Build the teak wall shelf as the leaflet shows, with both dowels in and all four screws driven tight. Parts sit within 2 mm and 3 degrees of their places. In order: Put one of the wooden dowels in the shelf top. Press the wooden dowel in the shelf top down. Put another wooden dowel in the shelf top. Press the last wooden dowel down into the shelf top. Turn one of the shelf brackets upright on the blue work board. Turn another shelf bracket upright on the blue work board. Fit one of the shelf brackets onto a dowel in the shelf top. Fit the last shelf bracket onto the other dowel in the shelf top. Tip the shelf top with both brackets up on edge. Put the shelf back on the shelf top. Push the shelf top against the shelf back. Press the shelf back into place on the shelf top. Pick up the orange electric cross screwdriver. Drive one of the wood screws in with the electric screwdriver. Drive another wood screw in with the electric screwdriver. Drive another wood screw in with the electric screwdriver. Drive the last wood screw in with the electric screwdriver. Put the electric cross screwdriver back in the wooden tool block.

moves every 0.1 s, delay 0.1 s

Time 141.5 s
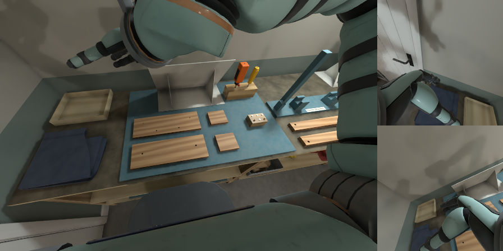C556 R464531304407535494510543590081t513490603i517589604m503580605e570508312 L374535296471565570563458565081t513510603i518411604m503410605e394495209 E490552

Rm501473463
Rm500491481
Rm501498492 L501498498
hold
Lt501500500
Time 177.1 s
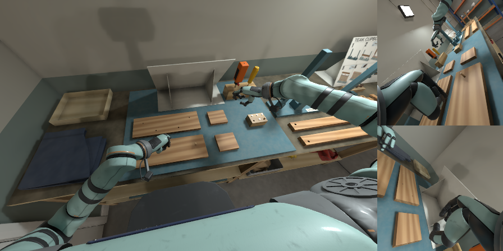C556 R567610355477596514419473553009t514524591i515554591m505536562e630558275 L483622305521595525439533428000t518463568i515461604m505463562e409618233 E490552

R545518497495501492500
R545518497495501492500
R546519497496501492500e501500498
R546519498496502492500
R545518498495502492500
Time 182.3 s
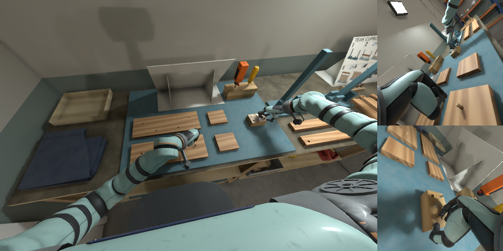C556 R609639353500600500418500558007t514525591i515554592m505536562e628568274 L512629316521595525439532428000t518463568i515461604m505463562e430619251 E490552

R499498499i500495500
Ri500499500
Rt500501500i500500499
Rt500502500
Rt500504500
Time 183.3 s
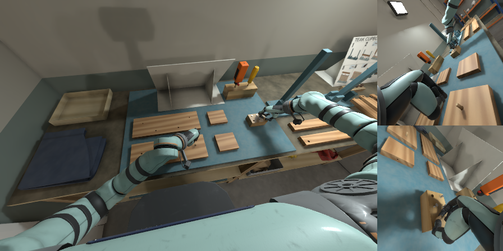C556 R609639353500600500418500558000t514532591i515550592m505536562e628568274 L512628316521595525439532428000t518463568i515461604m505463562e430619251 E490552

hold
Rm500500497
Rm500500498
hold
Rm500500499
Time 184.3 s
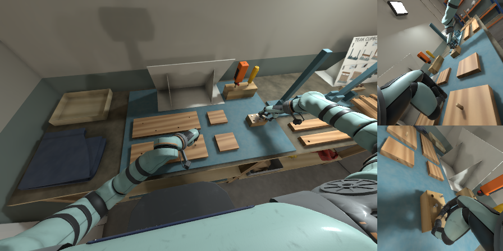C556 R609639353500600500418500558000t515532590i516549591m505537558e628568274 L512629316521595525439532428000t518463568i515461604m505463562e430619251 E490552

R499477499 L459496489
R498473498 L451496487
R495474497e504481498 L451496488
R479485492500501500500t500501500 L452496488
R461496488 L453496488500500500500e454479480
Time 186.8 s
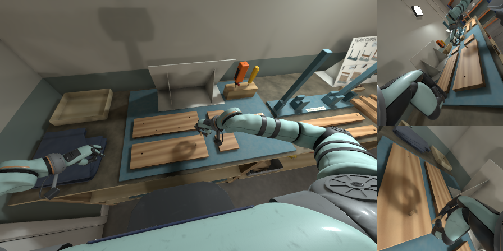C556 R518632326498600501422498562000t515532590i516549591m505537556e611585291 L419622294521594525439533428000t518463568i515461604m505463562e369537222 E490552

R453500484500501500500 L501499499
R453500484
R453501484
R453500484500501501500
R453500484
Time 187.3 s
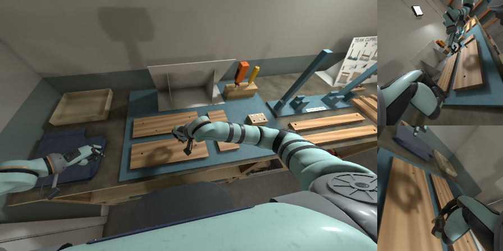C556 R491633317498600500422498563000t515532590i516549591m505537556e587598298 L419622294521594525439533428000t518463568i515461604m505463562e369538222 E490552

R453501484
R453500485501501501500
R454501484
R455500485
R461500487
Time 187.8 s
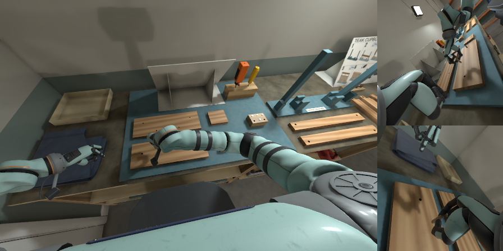C556 R465635309498600501423498564000t515532590i516549591m505537556e560604298 L419622294521594525439533428000t518463568i515461604m505463562e369538222 E490552

R469500489
R478500492500501502500
R485499495
R493499497
R499499498e497497502
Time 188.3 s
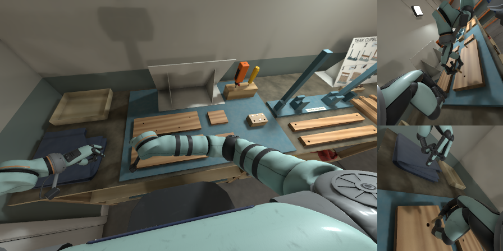C556 R450635305497600501424497565000t515532590i516549591m505537556e544604295 L419622294521594525439533428000t518463568i515461604m505463562e369538222 E490552

hold
R501498500
hold
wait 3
R502499499
R503499500 L503498499
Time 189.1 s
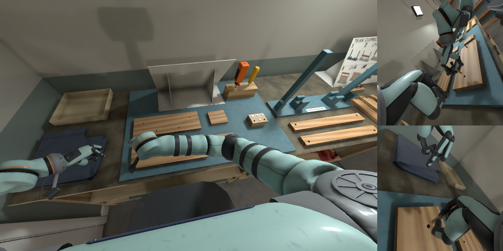C556 R450635305496600501424497565000t515532590i516549591m505537556e543604295 L419622294521594525439533428000t518463568i515461604m505463562e369538222 E490552

hold
hold
R502503499504500497500
R502507500508500494500i500497499m500501499
R501508500508500495500i500497498
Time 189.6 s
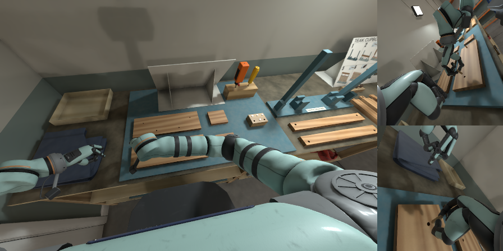C556 R451637305499600505424496565000t515532590i516549591m505537556e543604295 L420622294521594525439533428000t518463568i515461604m505463562e369538222 E490552

R501506499506500496500
R502505499t500503500m500500499
R502503500501500499500
R501502500
R501502499t500503499
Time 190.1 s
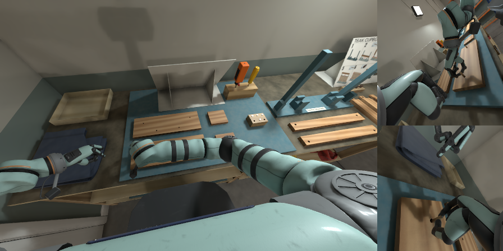C556 R451640306505599512424496565000t515532591i515548590m505537554e541604294 L420622294521594525439533428000t518463568i515461604m505463562e369538222 E490552

R501502499
R501503499
Rt500503498i500499500
Ri500499501
Rt500502501i500498503m500499508
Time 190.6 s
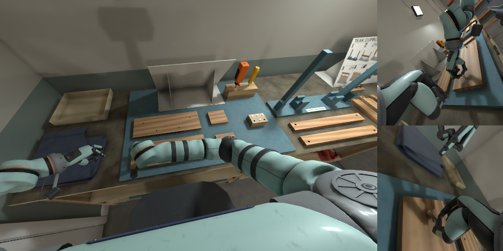C556 R451642306505599512424496565000t515535589i516546590m505537554e541604294 L420622294521594525439533428000t518463568i515461604m505463562e369538222 E490552

hold
Ri500496501
R501497499t500499500i500499500
R501492499t500496499i500502499
R500488498499500501500t500492500i499507499
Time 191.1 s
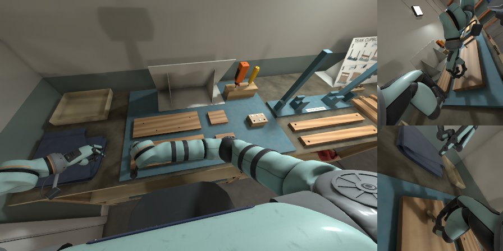C556 R451641306505599512424496565000t514534591i516545592m506536562e541604294 L420622294521594525439533428000t518463568i515461604m505463562e369538222 E490552

R499490497498501501500t500491500i499509500
R498494496496503502500i499508500
R495497492493504503500
R493498491491505504500
R496498494
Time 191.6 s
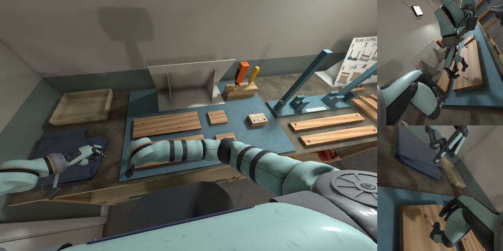C556 R448638303501600502428499569008t514525591i515555592m506536562e539605292 L420622294521594525439533428000t518463568i515461604m505463562e369538222 E490552

hold
hold
R502505499500499500500
R502511499499498500500
R501511499
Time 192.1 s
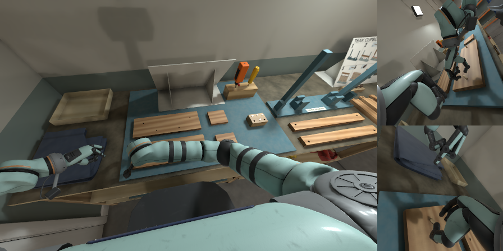C556 R448640302500600500428500569008t514525591i515555592m506536562e539606291 L420622294521594525439533428000t518463568i515461604m505463562e369538222 E490552

R501508499500499501500
R501506499
R501505500
hold
R501501499t500499500
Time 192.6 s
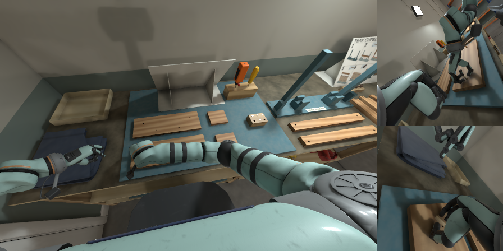C556 R448644302499600500427500568008t514525591i515555591m506536562e540606291 L420622294521594525439533428000t518463568i515461604m505463562e369538222 E490552

hold
hold
hold
Rt500505500i500496501
hold
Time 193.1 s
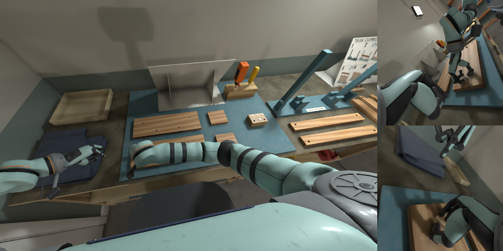C556 R448645302499600500427500568008t514524590i515554591m506536562e540606291 L420622294521594525439533428000t518463568i515461604m505463562e369538222 E490552

hold
R502500499i500496501
Ri500496501
Ri500496501
Rt500502500i500496500
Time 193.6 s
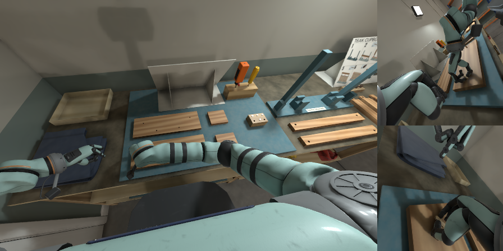C556 R448644302499600500427500568000t514529590i515548591m506536562e540606291 L420622294521594525439533428000t518463568i515461604m505463562e369538222 E490552

Rt500503500i500500501
Rt500501500i500499500
Rm500500498
Rt500501499i500498499
Rm500500497
Ri500498500
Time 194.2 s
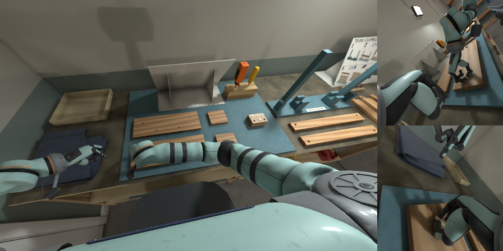C556 R448644302499600500427500568000t514530590i516547591m506536561e540606291 L420622294521594525439533428000t518463568i515461604m505463562e369538222 E490552

hold
hold
R501501499
hold
hold
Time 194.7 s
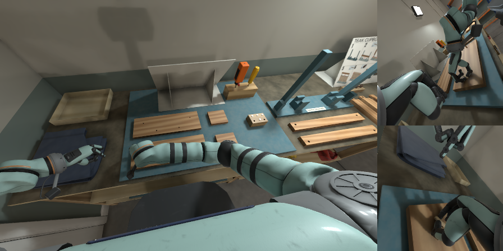C556 R448645302499600500427500568000t514530590i516546591m506536559e540606291 L420622294521594525439533428000t518463568i515461604m505463562e369538222 E490552

R501498499
R501495499
R501492499
R502489499
R501488499
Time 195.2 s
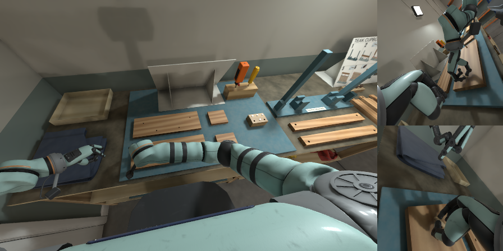C556 R448643302500600500427500568000t514530590i515547592m506536559e540606291 L420622294521594525439533428000t518463568i515461604m505463562e369538222 E490552

R501488500
R501491501498503506500
R502494501495507512500
R503495501493509514500
R502496501493509514500
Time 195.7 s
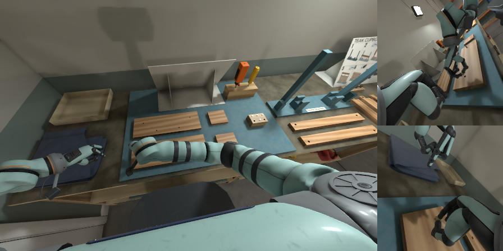C556 R448638302485599494433495574000t514530590i515547592m506536559e544609289 L420622294521594525439533428000t518463568i515461604m505463562e369538222 E490552

R502497501494508514500
R502497501494508514500
R502497501494508514500e514508492
R502497501494509515500
R502497501493509515500
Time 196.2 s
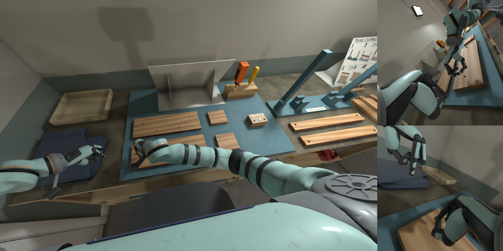C556 R448637303461591487447489584000t514530590i515547592m506536559e550613285 L420622294521594525439533428000t518463568i515461604m505463562e369538222 E490552

R502498501493508514500
R502499501494508514500
R502500501494509515500
R502501500494509515500
R501501500494508514500e505509481
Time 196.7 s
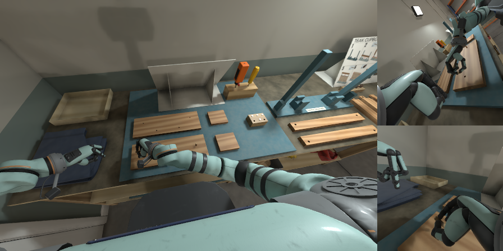C556 R447636304433573485466488593000t514530590i515547592m506536559e557620274 L420622294521594525439533428000t518463568i515461604m505463562e369538222 E490552

R501501500494508514500
R501502500493509515500
R501502500493509515500
R501502500494509514500
R501502500494509514500
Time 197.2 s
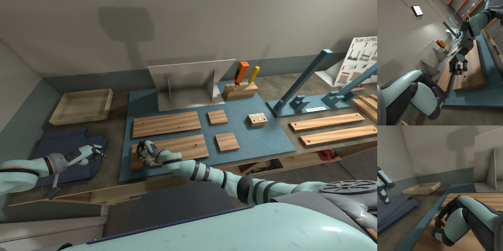C556 R446637304414550490485494599000t514530590i515547592m506536559e557624260 L420622294521594525439533428000t518463568i515461604m505463562e369538222 E490552

R501501500494508513500
R501501500497505508500
hold
R501499500500501501500
hold
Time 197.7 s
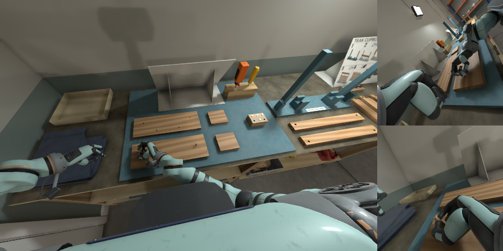C556 R446638305408538494493498600000t514530590i515547592m506536559e555626252 L420622294521594525439533428000t518463568i515461604m505463562e369538222 E490552

hold
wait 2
R503500497496500500500e504499505
R504502496492500500500e506499507
R504502497e503500503
R502501498e501500501
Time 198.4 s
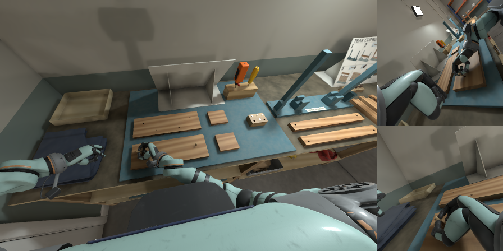C556 R447638304408538492493504600000t514530590i515547592m506536559e556626253 L420622294521594525439533428000t518463568i515461604m505463562e369538223 E490552

Re499500500
hold
hold
hold
R502500500
R502501501
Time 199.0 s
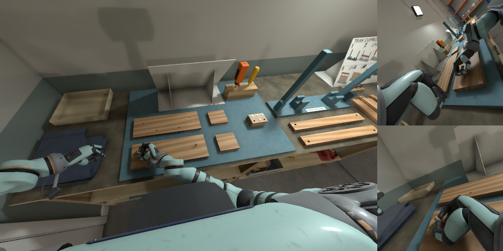C556 R447639304408538492493505600000t514530590i515547592m506536559e556626253 L420622294521594525439533428000t518463568i515461604m505463562e369538222 E490552

R501502500
R501502500
hold
R501499499
R502499499
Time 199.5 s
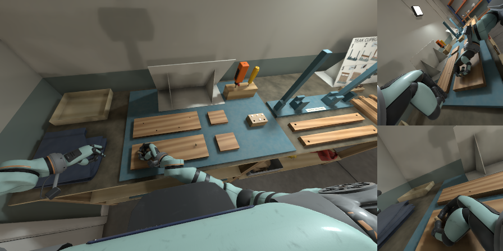C556 R447641304408538492493505600000t514530590i515547592m506536559e556626253 L420622294521594525439533428000t518463568i515461604m505463562e369538222 E490552

R503499500
R503499500
R503498500
R503499500m500500499
R503499499
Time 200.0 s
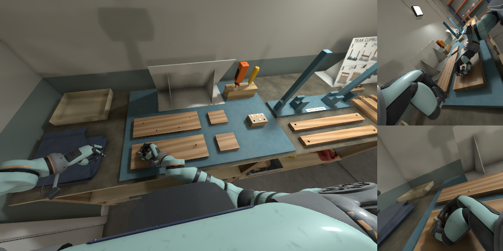C556 R448641305408538492493505600000t514530590i516546592m506536559e557626253 L420622294521594525439533428000t518463568i515461604m505463562e369538222 E490552

R503499499
R503500500
R503500500
hold
hold
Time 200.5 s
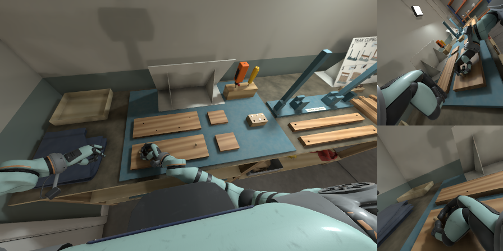C556 R449641305408538492493505600000t514531590i516546591m506536558e558626253 L420622294521594525439533428000t518463568i515461604m505463562e369538222 E490552

R501499499t500502500
Ri500499500
hold
Rt500501500
Rt500500499i500499500
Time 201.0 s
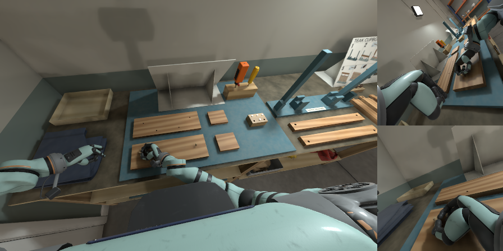C556 R449641305408538492493505600000t514531590i516546592m506536558e558626253 L420622294521594525439533428000t518463568i515461604m505463562e369538222 E490552

Rt500499500i500501500
Rt500498500i500502500
Rt500497500i500503499
Rt500495500i499506499m500500501
Rt500491501i499509500m500500503
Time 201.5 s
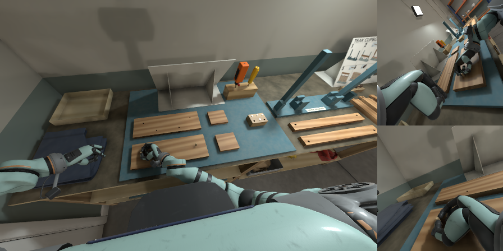C556 R449641305408538492493505600000t514529590i516548591m506536558e558626253 L420622294521594525439533428000t518463568i515461604m505463562e369538222 E490552

Rt500493501
Rt500496501m500500503
Rt500499500
R502498500
R506495500
R510490500
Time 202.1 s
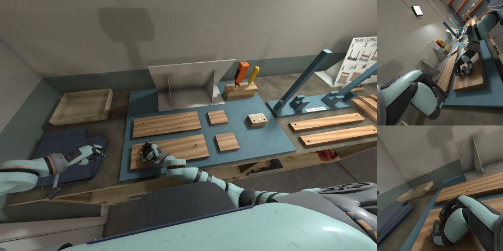C556 R449641305408538492493505600011t514522591i515556592m506536562e558626253 L420622294521594525439533428000t518463568i515461604m505463562e369538222 E490552

R513480500
R514473501500499499500
R515479505500497493500
R515489510502495487500
R515494512502493484500
